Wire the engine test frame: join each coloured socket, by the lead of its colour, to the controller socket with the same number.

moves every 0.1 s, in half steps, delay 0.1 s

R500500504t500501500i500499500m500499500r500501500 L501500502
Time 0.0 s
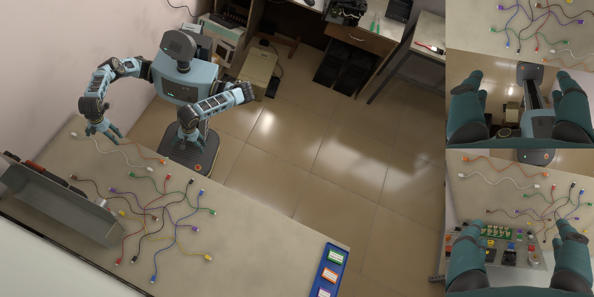C562 R401814418500600500596500472112t519434631i519566631m481566631r481434631e404790488 L492816413500600500404500528112t519566631i519434631m481434631r481566631e547783461

Rt500512500i500488500m500488500r500512500 L513500499
L533500493e523514487
Rt500511499i500489499m500489499r500511499 L564498482e543522487
Rt500511499i500490499m500490499r500510499 L597498473
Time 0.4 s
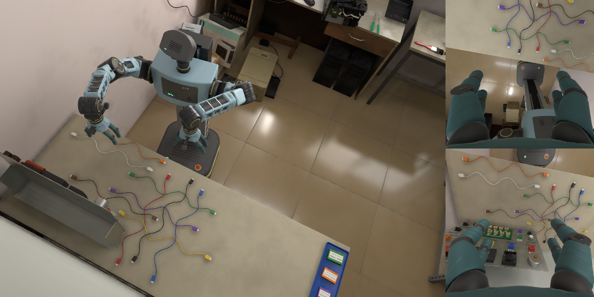C562 R401814419500600500596500472094t519445631i519555632m481555632r481445632e403790488 L494816413500600500404500528112t519566631i519434631m481434631r481566631e549784461

Rt500512500i500489500m500489500r500511500 L618498465
Rt500513500i500488500m500488500r500512500 L629498464
Rt500513500i500488500m500488500r500512500 L615500467
Rt500512500i500488500m500488500r500512500 L591500474e534516504
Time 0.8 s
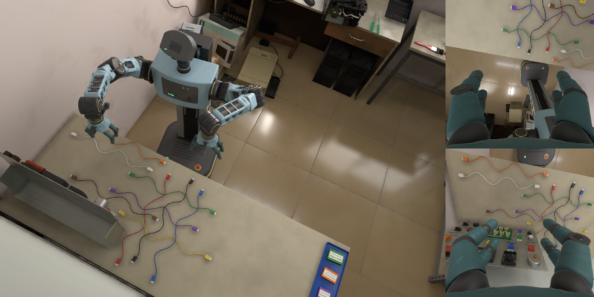C562 R401814418500600500596500472067t519460631i519543631m481543631r481457631e403790488 L514816407499600500404499528112t519566631i519434631m481434631r481566631e560788460

R499500503t500512500i500488500m500488500r500512500 L557500484
Rt500511500i500488500m500488500r500512500
Rt500505500i500488500m500488500r500512500
Rt500504500i500495500m500495500r500505500
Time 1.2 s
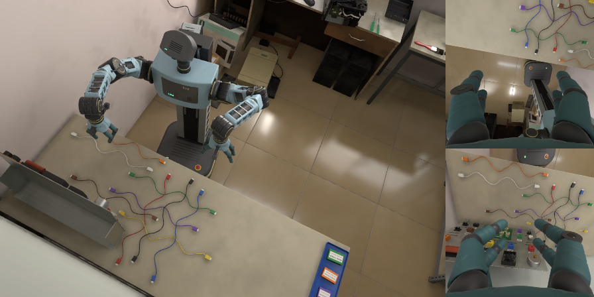C562 R401814418500600500596500472038t519475631i519529631m481529631r481471631e404791488 L524816404499600500404499528112t519566631i519434631m481434631r481566631e565791461

Rt500501500 L500498504
Rt500508498i500489497m500489497r500511497
Rt500501499i500497499m500497499r500503499
Rt500507498i500488497m500488497r500512497
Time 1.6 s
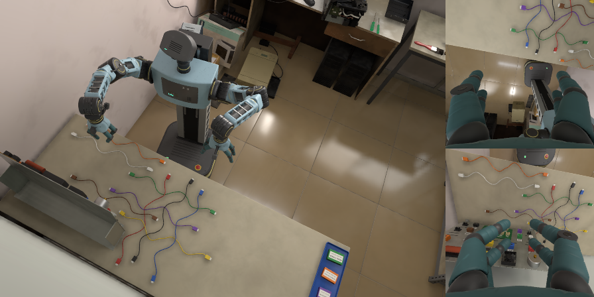C562 R401814418500600500596500472025t519480630i519521630m481521630r481479630e404791488 L524816404500600500404500528112t519566631i519434631m481434631r481566631e565791461

R499500507t500497501i500503501m500503501r500497501
L498498505
hold
R498498505
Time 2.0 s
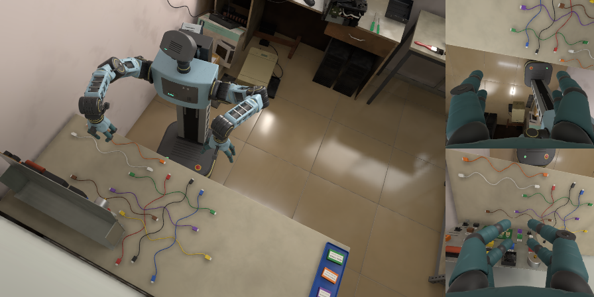C562 R401814419500600500596500472027t519478631i519521631m481521631r481479631e403790489 L524816404500600500404500528112t519566631i519434631m481434631r481566631e565791461

hold
hold
L499498503
R500502504
R503512498499496498500
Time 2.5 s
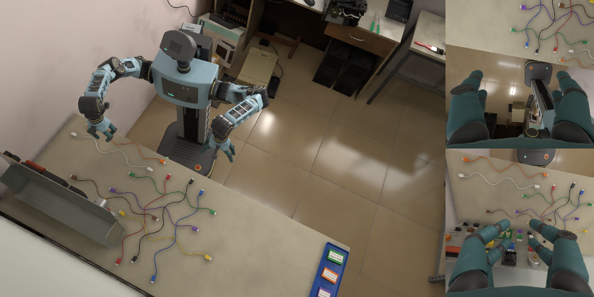C562 R401813419500600500596500472029t519477631i519522631m481522631r481478631e403790489 L524816404500600500404500528112t519566631i519434631m481434631r481566631e565791462

R509534483499488494500
R518566462495476487500
R532604438492462477500
R548640422487450468500
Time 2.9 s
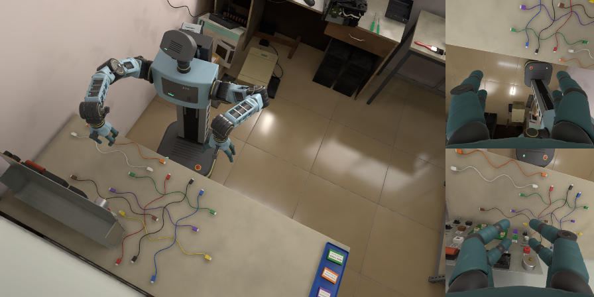C562 R403820415504600499598496480029t519477631i519522631m481522631r481478631e402792487 L524816404500600500404500528112t519566631i519434631m481434631r481566631e565791461

R571670414479442459500e454586455
R591690414470436451500e444604458
R613694420458436441500e437622462
R627686428446442437500e438638471
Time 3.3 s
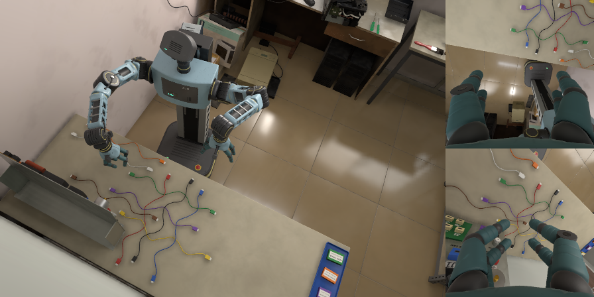C562 R416849400529595494595472515029t519477631i519522631m481523631r481477631e396804480 L524816404500600500404500528112t519566631i519434631m481434631r481566631e565791461

R630666438432454433500e436650484
R620638444422468431500e439662502
R595606449413486436500e442666524
R558576451409508446500e448666538
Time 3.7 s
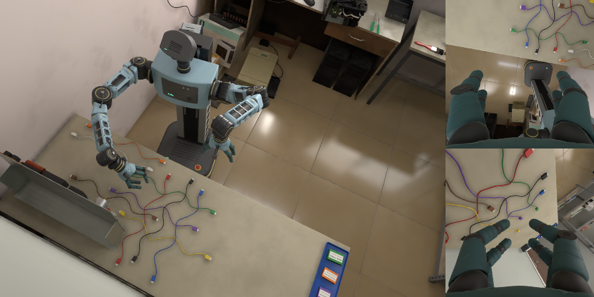C562 R439876389566571476570453553029t519477631i519522631m481523631r481477631e386828476 L524816404500600500404500528112t519566631i519434631m481434631r481566631e566790462

R511552455409528457500e453658559
R462536462413546471500e459648574
R417528471420560485500
R381524485432568497500
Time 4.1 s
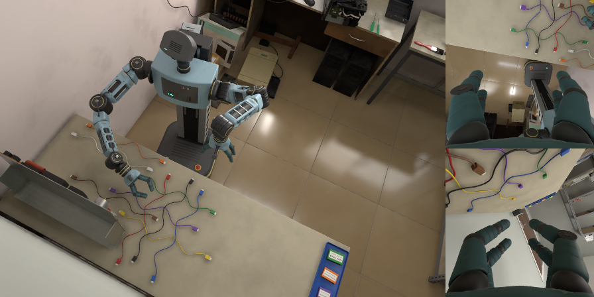C562 R442885380573532439569466564029t519477631i519523631m481523631r481477631e378854484 L524816404500600500404500528112t519566631i519434631m481434631r481566631e566790462

R358522500444572506500
R349522514456570516500
R355520524465566520500
R373516531475558521500e495550567
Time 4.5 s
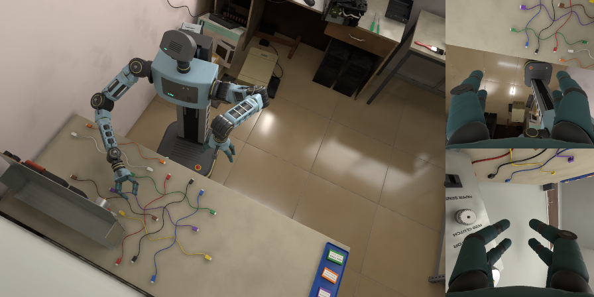C562 R418888378541510410591487540029t519477631i519523631m481523631r481477631e373871499 L523816404500600500404500528112t519566631i519434631m481434631r481566631e565790462

R398512530483546519500e497536555
R427508525492534514500e498522538
R459504516495520507500e502514520
R482500508
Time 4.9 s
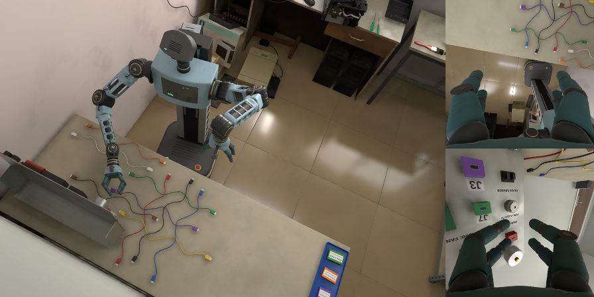C562 R401890382517504401599499517029t519477631i519523631m481523631r481477631e371877509 L523816404500600500404500528112t519566631i519434631m481434631r481566631e565790461

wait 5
R501498502
hold
hold
R497480515503506501500
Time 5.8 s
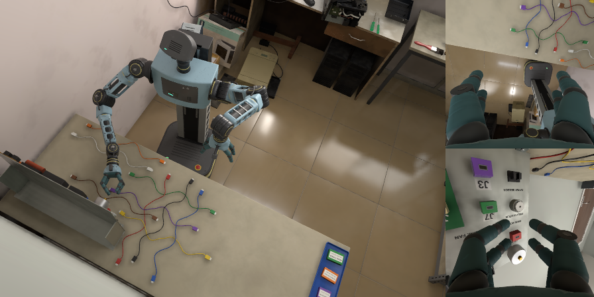C562 R399890383514504401599500514029t519477631i519523631m481523631r481477631e372878511 L523816404500600500404500528112t519566631i519434631m481434631r481566631e565790461

R492460534507516501500
R480434562515530498500
R472418585523540496500
R466406602528548496500
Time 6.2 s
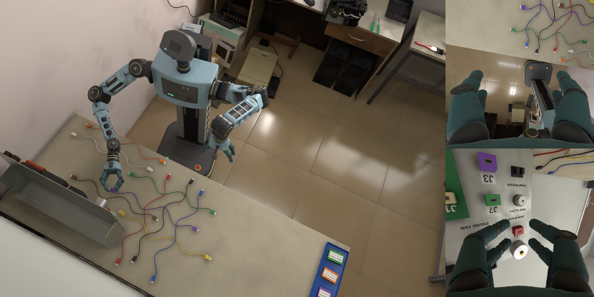C562 R398885387506506400600499506029t519477631i519523631m481523631r481477631e365870512 L523816404500600500404500528112t519566631i519434631m481434631r481566631e565790461

R465400609529550495500
R467400608530550497500
R469404603529548495500
R475420585524540498500
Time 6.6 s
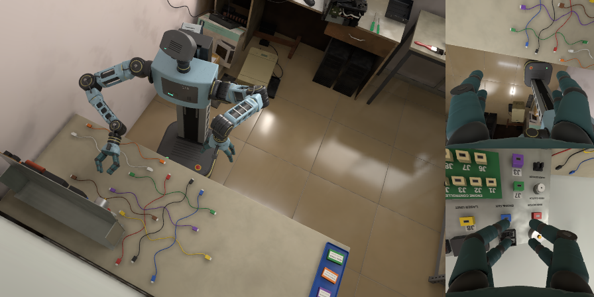C562 R391869404479522405598498478029t519477631i519523631m481523631r481477631e358856518 L523816404500600500404500528112t519566631i519434631m481434631r481566631e565790461

R482440565518530499500
R489464538511518499500
R496482518504510500500
hold
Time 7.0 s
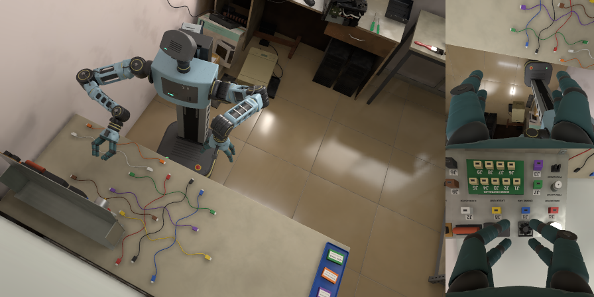C562 R387858416462533414592500460029t519477631i519523631m481523631r481477631e356850519 L523816404500600500404500528112t519566631i519434631m481434631r481566631e565790461

hold
hold
R499498503 B500501501
B504508510
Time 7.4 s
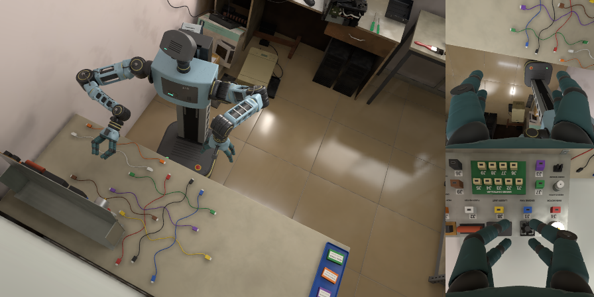C562 R387858417460534415591501458029t519477631i519523631m481523631r481477631e356850519 L523816404500600500404500528112t519566631i519434631m481434631r481566631e565790461

B511521526
B518535543
B523545555
B525550560
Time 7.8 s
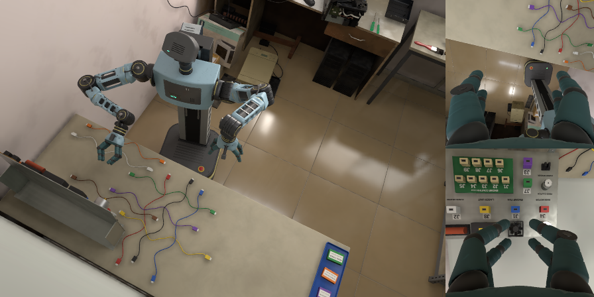C562 R399858406466534412593500464029t519477631i519523631m481523631r481477631e364850504 L536815403501600500402501522112t519566631i519434631m481434631r481566631e576791461

B524549558
B520541549
B514528535
B506513517
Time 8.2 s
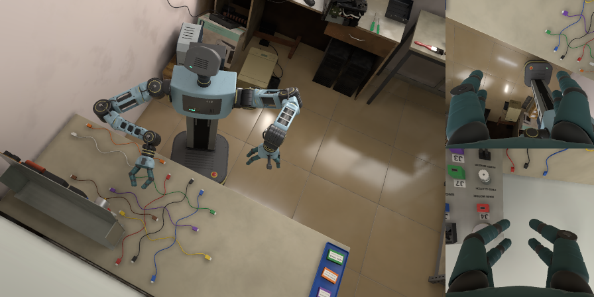C562 R441858378481534408598501480029t519477631i519523631m481523631r481477631e387850471 L577816397499600500400499505112t519566631i519434631m481434631r481566631e604790463

hold
hold
hold
hold
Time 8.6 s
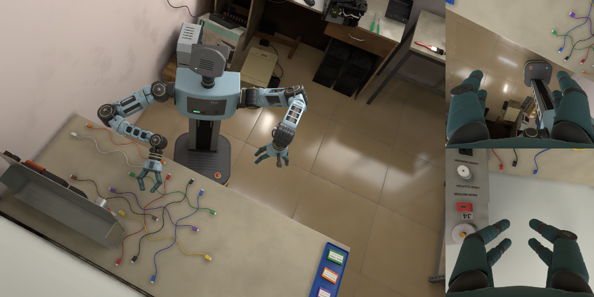C562 R446858375483534407598500483029t519477631i519523631m481523631r481477631e391850466 L582815399500600500400500502112t519566631i519434631m481434631r481566631e608790464

hold
hold
hold
hold
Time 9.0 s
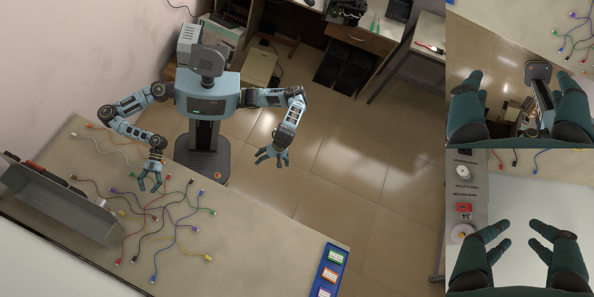C562 R447858375484534407599501483029t519477631i519523631m481523631r481477631e391850466 L583816398500600500400500502112t519566631i519434631m481434631r481566631e608790464

hold
hold
hold
R481508511501510497500
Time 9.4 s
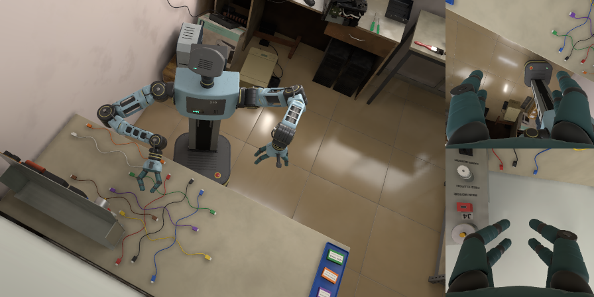C562 R447858375484534407598501483029t519477631i519523631m481523631r481477631e391850466 L582816398500600500400500502112t519566631i519434631m481434631r481566631e608790464

R456520525502524496500
R421536540505542493500
R394548553506556490500
R376558561507566489500
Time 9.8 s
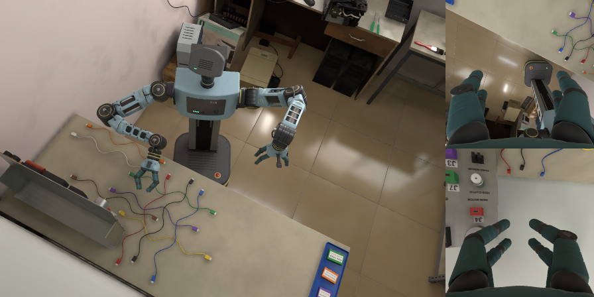C562 R440861378474536410596499472029t519477631i519523631m481523631r481477631e390850468 L582816398500600500400500502112t519566631i519434631m481434631r481566631e608790464

R367562566509570488500
R364564568509572488500
R362564569509574488500
R360564570509576488500
